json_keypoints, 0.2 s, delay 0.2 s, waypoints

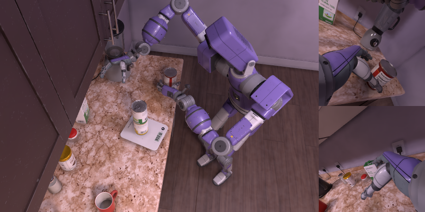R 582 -384 252, 69 53 -49, 65 -75 11, 96, tips 15 -12 123, 22 105 124, 4 106 125, -12 107 122. L 271 -308 82, -61 -69 -39, -75 66 0, 95, tips 15 10 124, 21 -98 125, 4 -103 125, -13 -103 122. Camera 963 569 1377, -34 -48 -81, -82 58 0
{"right": {"points": [498.6, -447.0, 311.1, 543.9, -340.1, 245.5, 619.5, -427.1, 258.5], "thumb": [15.3, -12.3, 122.8], "index": [21.5, 105.4, 124.3], "middle": [4.1, 106.2, 125.5], "ring": [-12.2, 107.2, 121.9]}, "left": {"points": [344.1, -224.7, 129.0, 227.9, -270.1, 82.5, 314.8, -345.9, 82.3], "thumb": [15.0, 10.0, 123.5], "index": [20.9, -97.9, 125.3], "middle": [3.9, -102.7, 125.1], "ring": [-12.7, -103.1, 121.9]}}

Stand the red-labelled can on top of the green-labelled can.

{"right": {"points": [498.0, -447.8, 309.8, 542.7, -340.1, 245.2, 618.7, -426.9, 257.3], "thumb": [15.5, -12.0, 123.1], "index": [21.4, 104.9, 125.1], "middle": [4.1, 106.4, 125.4], "ring": [-12.1, 107.2, 121.9]}, "left": {"points": [305.3, -265.9, 105.2, 195.1, -317.4, 58.5, 273.0, -383.1, 58.3], "thumb": [15.0, 4.0, 124.3], "index": [20.9, -89.5, 125.4], "middle": [3.9, -94.9, 125.1], "ring": [-12.6, -97.0, 121.8]}}
